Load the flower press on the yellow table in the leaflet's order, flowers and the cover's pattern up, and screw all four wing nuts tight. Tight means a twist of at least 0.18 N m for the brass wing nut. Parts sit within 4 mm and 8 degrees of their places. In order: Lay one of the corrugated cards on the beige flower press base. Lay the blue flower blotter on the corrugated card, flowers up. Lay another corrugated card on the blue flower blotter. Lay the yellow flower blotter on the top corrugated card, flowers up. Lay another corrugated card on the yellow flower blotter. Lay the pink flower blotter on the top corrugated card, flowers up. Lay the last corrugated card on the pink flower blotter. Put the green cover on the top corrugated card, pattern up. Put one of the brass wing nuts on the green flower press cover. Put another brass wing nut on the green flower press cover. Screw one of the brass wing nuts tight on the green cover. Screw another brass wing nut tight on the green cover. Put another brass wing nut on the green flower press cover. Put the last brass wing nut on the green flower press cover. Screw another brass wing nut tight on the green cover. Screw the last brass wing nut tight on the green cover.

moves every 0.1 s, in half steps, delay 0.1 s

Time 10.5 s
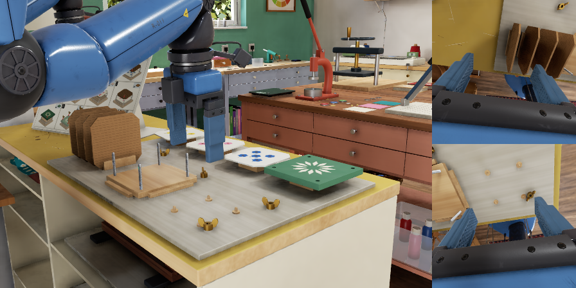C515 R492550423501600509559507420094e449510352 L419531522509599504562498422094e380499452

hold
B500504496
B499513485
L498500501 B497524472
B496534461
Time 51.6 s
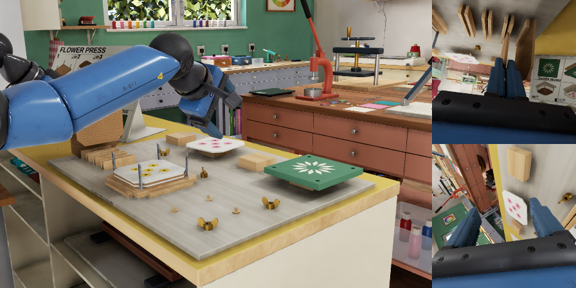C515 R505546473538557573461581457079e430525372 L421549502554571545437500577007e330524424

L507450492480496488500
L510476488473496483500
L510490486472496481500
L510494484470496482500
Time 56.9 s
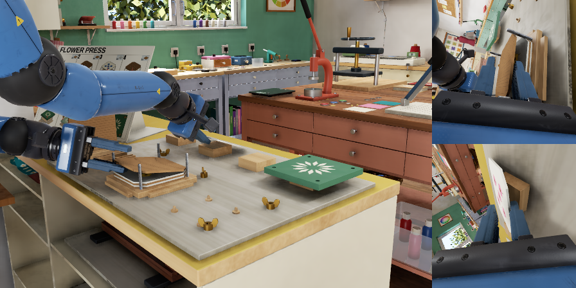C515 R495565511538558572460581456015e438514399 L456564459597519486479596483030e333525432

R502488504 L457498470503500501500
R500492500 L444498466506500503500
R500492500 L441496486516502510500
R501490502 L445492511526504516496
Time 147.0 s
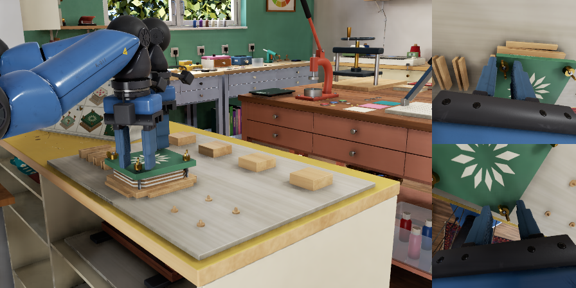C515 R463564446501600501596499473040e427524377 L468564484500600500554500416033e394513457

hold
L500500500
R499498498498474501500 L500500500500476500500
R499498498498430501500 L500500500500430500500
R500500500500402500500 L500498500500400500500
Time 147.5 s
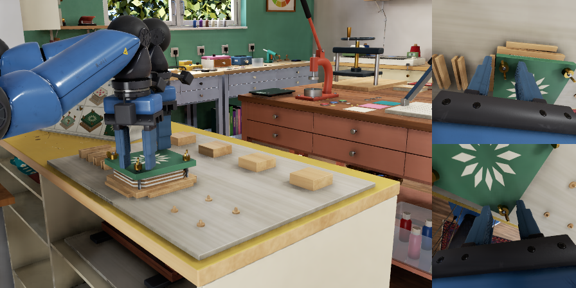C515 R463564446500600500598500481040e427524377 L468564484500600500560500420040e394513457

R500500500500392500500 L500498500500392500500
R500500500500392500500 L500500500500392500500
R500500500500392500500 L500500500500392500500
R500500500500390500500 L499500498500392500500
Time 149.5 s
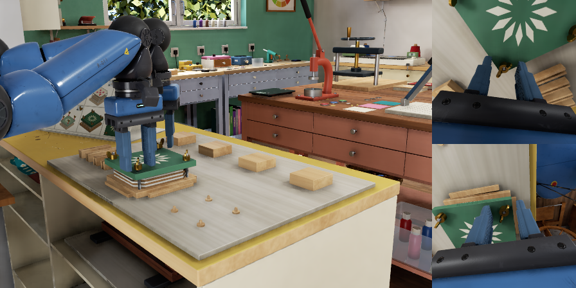C515 R463564446500600500430500428040e427524377 L468564484500600500400500494040e394513457

R499500498499392498500 L500500500500390500500
R498500501499392498500 L500500500500392500500
R498500501500390500500 L500498500500392500500
R500498500500390500482 L500498500499392498482
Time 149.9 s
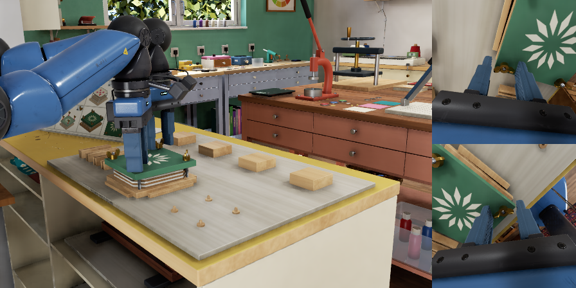C515 R463564446500600500517500401040e427524377 L469564484500600500446500416040e394513457

R502498499500392500500 L500498500500390500500
R500500500500418500500 L499500498500416500500
R500500500500460500500 L500500500500460500500
hold
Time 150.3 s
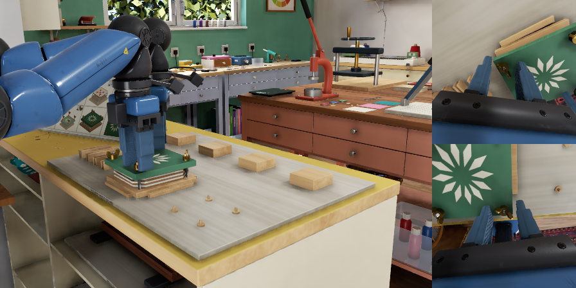C515 R463564446500600500573500432040e427524377 L469564484500600500509500400034e394513457

hold
R500500500500500500490 L500500500502502499490
hold
R500500500500500500497 L500500500500500500497
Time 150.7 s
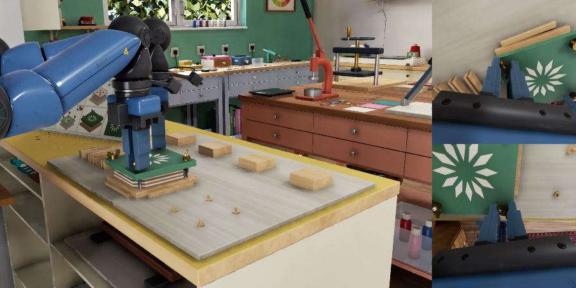C515 R463564446500600500576500436014e427524377 L469564484500600500513500401014e394513457

hold
R500500500500526500500 L500500500500524500500
R500500500500570500500 L500500500500570500500
R500500500500600500500 L500500500500600500500
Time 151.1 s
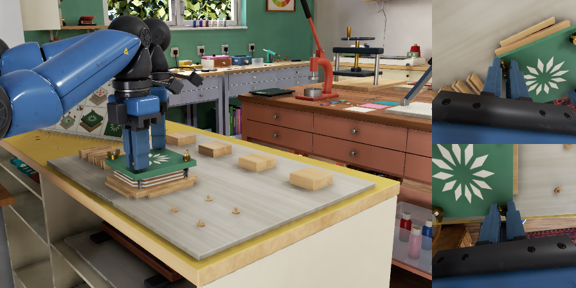C515 R463564446500600500566500425014e427524377 L469564484500600500498500400014e394513457

R500500500500608500500 L500500500500608500500
R500500500500608500500 L500500500500608500500
R499500498500608500500 L499500498500608500500
R499500498500610500500 L499500498500610500500
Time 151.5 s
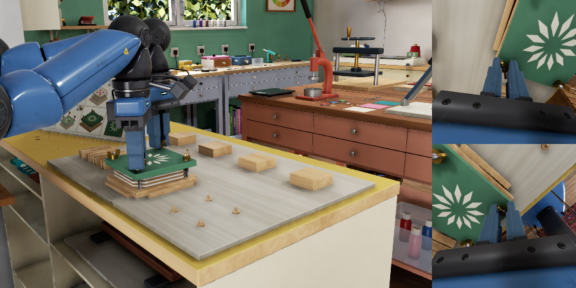C515 R463564446500600500480500402014e427524377 L469564484500600500419500441014e394513457

R499500498500610500500 L499500498500610500500
R499500498500608500500 L499500498500608500500
R499500498500608500500 L499500498500608500500
R499500498500610500500 L499500498500610500500
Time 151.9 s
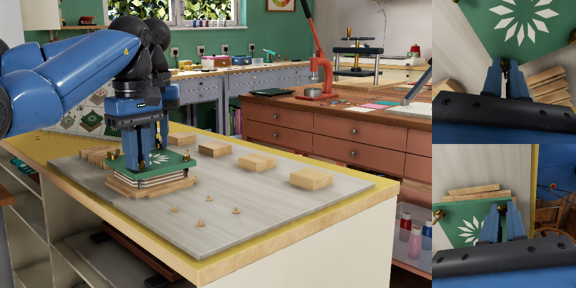C515 R463564446500600500419500441014e427524377 L469564484500600500401500510014e394513457

R499500498500610500500 L497500499500610500500
R499500498500610500500 L497500499500610500500
R499500498500608500500 L497500499500608500500
R499500498500608500500 L499500498502608499500
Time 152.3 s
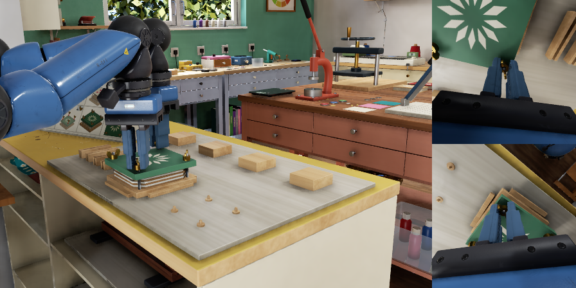C515 R463564446500600500402500520014e427524377 L469564484500600500441501581014e394513457

R499500498500610500500 L500500500503610501500
R499500498500610500500 L498500501501610502500
R499500498500608500500 L498500501500608500500
R499500498500608500500 L498500501500608500500
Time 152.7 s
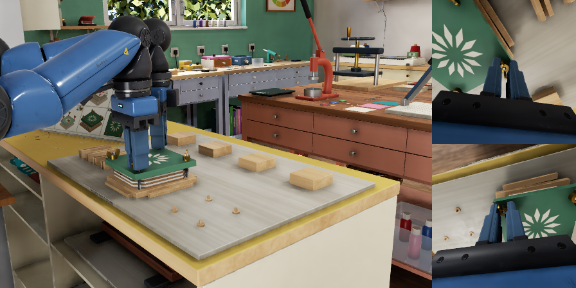C515 R463564446500600500449500586014e427524377 L469564484500600500521500598014e394513457

R499500498500610500500 L498500501500608500500
R499500498500610500500 L498500501502610499500
R499500498502608499500 L498500501502610499500
R499500498502608499500 L500500500500608500500
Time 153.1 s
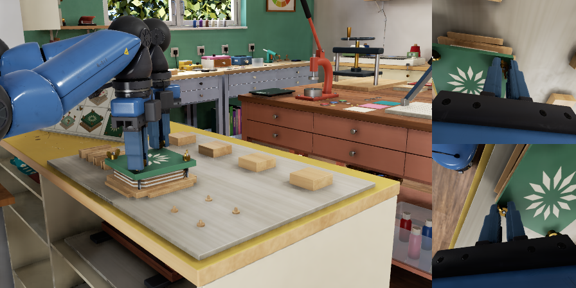C515 R463564446500600500530500595014e427524377 L469564484501600500586500550014e394513457

R497500499500610500500 L500500500501608502500
R497500499501610502500 L500500500502610499500
R498500501501608502500 L500500500502610499500
R498500501500608500500 L500500500500608500500
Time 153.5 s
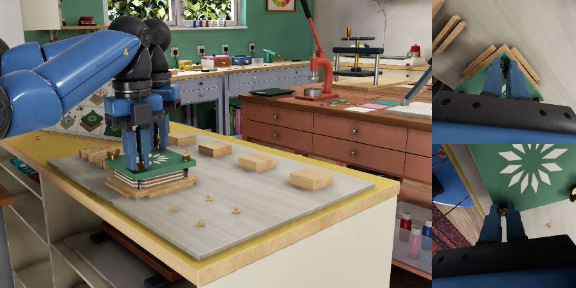C515 R463564446500600500591500542014e427524377 L468564484500600500595500470014e394513457

R500500500500610500500 L500500500500608500500
R500500500500584500500 L500500500500584500500
R500500500500540500500 L500500500500540500500
L500500500499510498500
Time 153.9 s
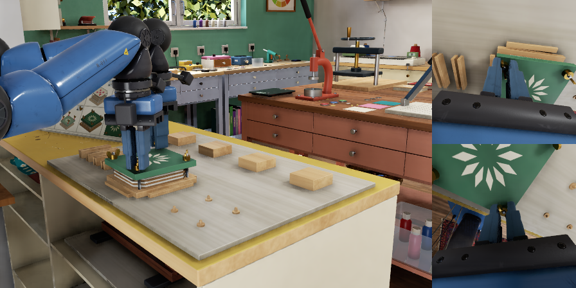C515 R463564446500600500597500475014e427524377 L468564484500600500555500416014e394513457

hold
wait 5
R500502500500500500526 L500500500500500500526
hold
hold
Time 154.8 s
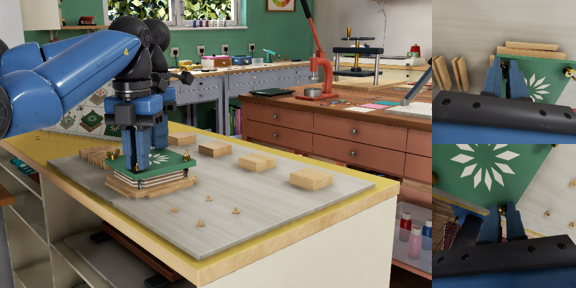C515 R463564446500600500596500474014e427524377 L468564484500600500554500416014e394513457

hold
hold
hold
R497498499500476500500 L500498500500474500500
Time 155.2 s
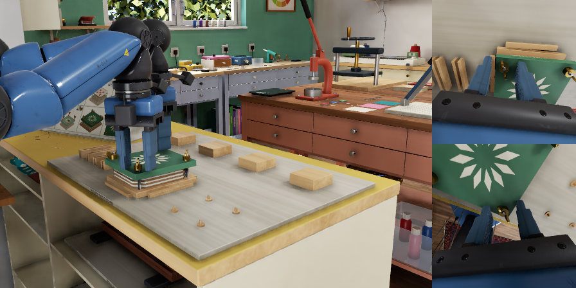C515 R463564446500600500596500474040e427524377 L469564484500600500554500416040e394513457

R500498500500430500500 L500498500500430500500
R500500500500400500500 L500500500500402500500
R500500500500394500500 L500500500500394500500
R500500500500392500500 L500500500500392500500
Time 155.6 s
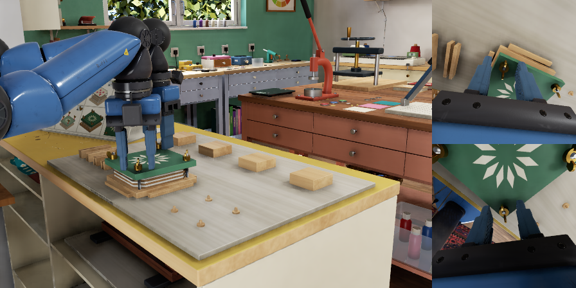C515 R463564446500600500598500518040e427524377 L469564484500600500585500448040e394513457

R500498500500390500500 L499498498500390500500
R500498500500390500500 L499498498500390500500
R500500500500392500500 L498500501500392500500
R500500500500392500500 L500500500498392501500
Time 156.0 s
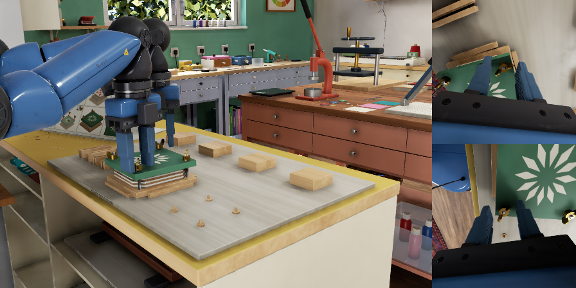C515 R463564446500600500552500585040e427524377 L469564484501600500596499528040e394513457

R499500498500392500500 L500500500498392501500
R499500498500392500500 L500500500500392500500
R500500500500390500500 L500500500500390500500
R500498500499390498500 L500498500500390500500
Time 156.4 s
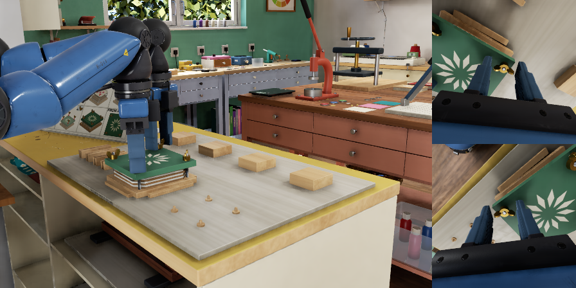C515 R463564446500600500472500596040e427524377 L468564484500600500544500590040e394513457

R500498500499392498500 L500498500500392500500
R498500501500392500500 L500500500500392500500
R500500500500392500500 L500500500500390500500
R500500500500390500500 L500498500500390500500
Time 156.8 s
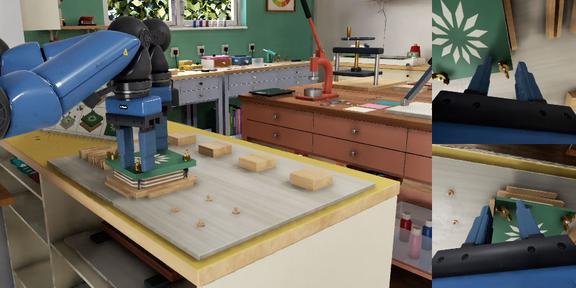C515 R463564446500600501410500544040e427524377 L469564484500600500463500593040e394513457

R499500498499390498500 L500498500500392500500
R499500498499392498500 L500500500499392498500
R500498500498392501500 L499500498499390498500
R500498500498390501500 L497500499500390500500
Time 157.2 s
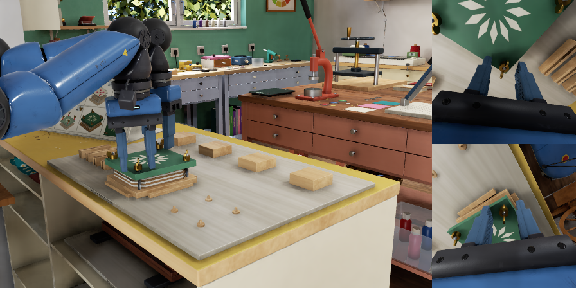C515 R463564446501600500407501463040e427524377 L469564484500600500406500535040e394513457

R500500500500390500500 L500500500500392500500
R500500500502392499500 L500500500500392500500
R500500500500392500500 L500498500500390500500
R500500500499390498500 L500498500500390500500
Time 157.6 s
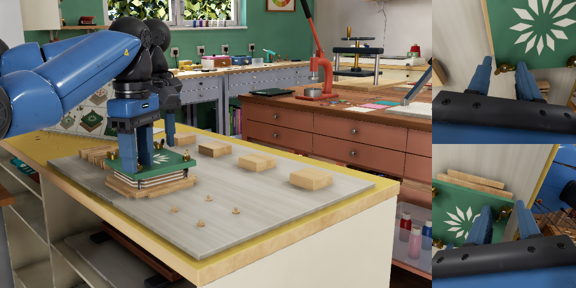C515 R463564446500600500465500406040e427524377 L469564484500600500411500454040e394513457

R498498501500390500500 L500500500500392500500
R498498501500392500482 L500500500500392500482
R500500500500392500500 L500498500499392498500
R499500498500416500500 L499498498499416498500
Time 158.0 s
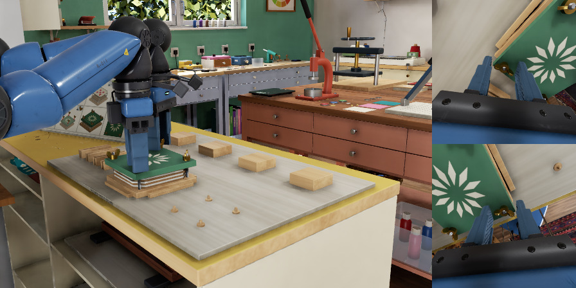C515 R463564446500600500555500417040e427524377 L469564484500600500485500401040e394513457

R499500498500460500500 L499500498500460500500
R500500500
hold
R500498500500502500490 L500500500500502500489
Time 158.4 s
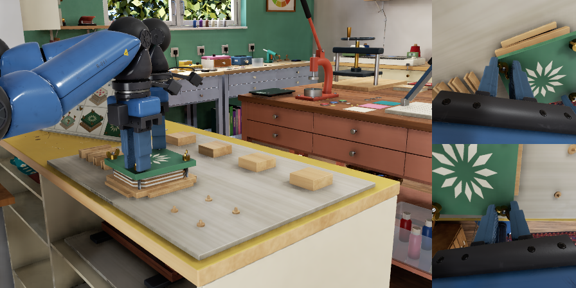C515 R463564446500600500577500436022e427524377 L469564484500600500514500401022e394513457

hold
R500500500500500500497
hold
R500500500500524500500 L497500499500524500500
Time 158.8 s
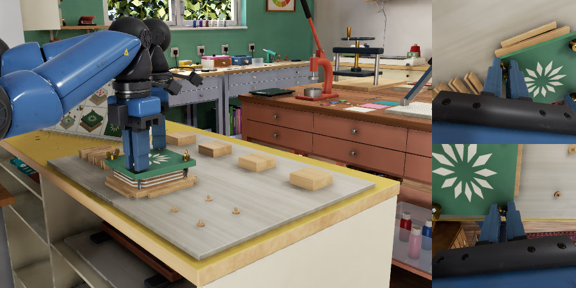C515 R463564446500600500576500435014e427524377 L469564484501600500513500401014e394513457

R500500500500570500500 L497500499500568500500
R500500500502600499500 L499500498501600502500
R500500500502608499500 L499500498501608502500
R500500500500608500500 L498500501500608500500
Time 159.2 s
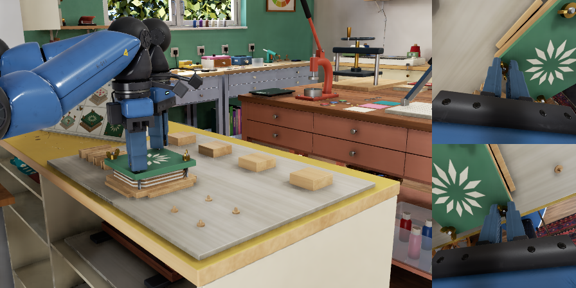C515 R463564446500600501521501402014e427524377 L469564484500600500450500413014e394513457

R500500500498610501500 L498500501500610500500
R499500498500610500500 L498500501500610500500
R501500497500608500500 L501500502500610500500
R501500497500608500500 L501500502500608500500
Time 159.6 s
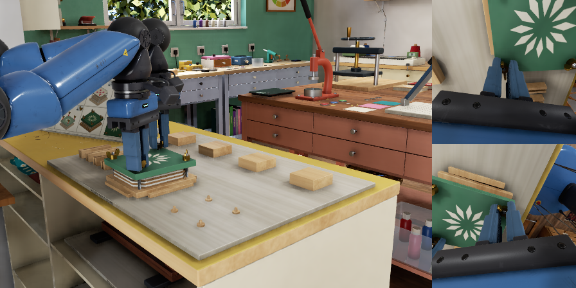C515 R463564446501600501450501413014e427524377 L468564484500600500405500469014e393513457

R499500498500610500500 L501500502502608499500
R499500498500610500500 L502500504502610499500
R499500498499610503500 L502500504502610499500
R499500498499610503500 L504500503500608500500
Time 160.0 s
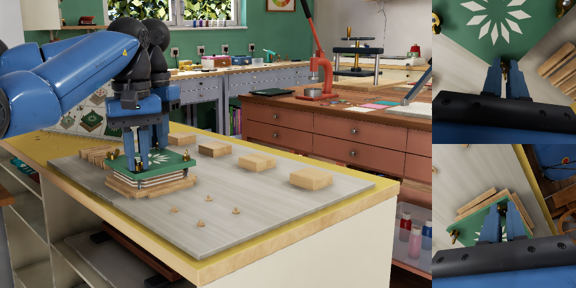C515 R463564446501600501402501479014e427524377 L468564484500600500414500550014e393513457

R499500498500608500500 L504500503500608500500
R499500498500608500500 L504500503502610499500
R499500498501608502500 L503500501501610497500
R499500498501610502500 L503500501501610497500
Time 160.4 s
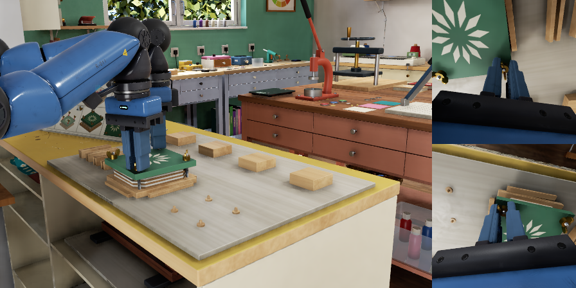C515 R463564446501600500425500566014e427524377 L468564484500600500489500599014e394513457

R499500498501610502500 L502500499500608500500
R499500498500610500500 L502500499500608500500
R499500498500610500500 L502500499500610500500
R499500498501608502500 L502500499500610500500
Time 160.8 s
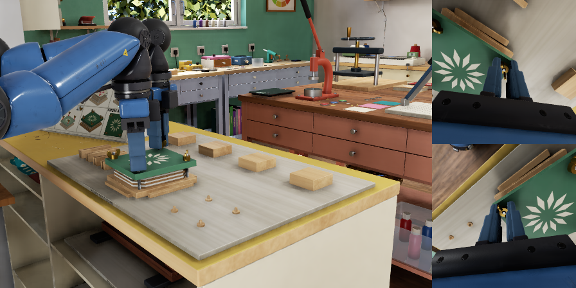C515 R463564446501600500499500600014e427524377 L468564484500600500566500575014e394513457

R499500498501608502500 L501500497500610500500
R499500498500610500500 L501500497499608498500
R500500500500610500500 L499500498499610498500
R500500500502608499500 L498500496500610500500
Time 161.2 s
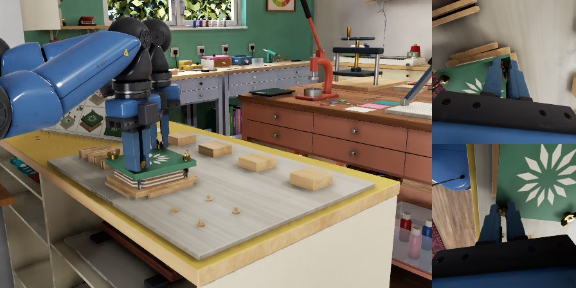C515 R463564446500600500574500568014e427524377 L469564484500600500600500501014e394513457

R500500500502608499500 L498500496500608500500
R500500500500608500500 L498500496500608500500
R500500500500610500500 L498500496500610500500
R500500500502586499500 L498500496500584500500
